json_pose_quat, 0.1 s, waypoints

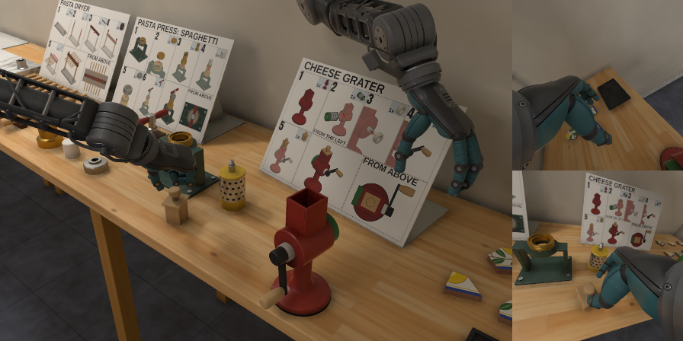R 156 -79 104, -31 14 -94, 41 91 1, 27, tips 15 18 124, 15 76 125, 6 44 74, -10 41 66. L 609 81 250, -1 -17 -98, -100 -3 1, 74, tips 15 -2 125, 21 -92 126, 4 -91 125, -12 -91 122. Camera 865 -547 637, -61 60 -52, 71 71 0
{"right": {"position": [0.156, -0.079, 0.104], "rotation": [0.168, -0.205, -0.963, -0.039], "gripper": 0.027, "thumb": [0.015, 0.018, 0.124], "index": [0.015, 0.076, 0.125], "middle": [0.006, 0.044, 0.074], "ring": [-0.010, 0.041, 0.066]}, "left": {"position": [0.609, 0.081, 0.250], "rotation": [0.065, 0.714, -0.695, 0.057], "gripper": 0.074, "thumb": [0.015, -0.002, 0.125], "index": [0.021, -0.092, 0.126], "middle": [0.004, -0.091, 0.125], "ring": [-0.012, -0.091, 0.122]}}

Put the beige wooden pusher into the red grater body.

{"right": {"position": [0.149, -0.075, 0.082], "rotation": [0.171, -0.209, -0.962, -0.039], "gripper": 0.015, "thumb": [0.016, 0.029, 0.123], "index": [0.016, 0.066, 0.124], "middle": [0.006, 0.044, 0.073], "ring": [-0.010, 0.041, 0.064]}, "left": {"position": [0.608, 0.081, 0.250], "rotation": [0.065, 0.711, -0.698, 0.055], "index": [0.021, -0.091, 0.126], "middle": [0.004, -0.091, 0.126], "ring": [-0.012, -0.092, 0.122]}}
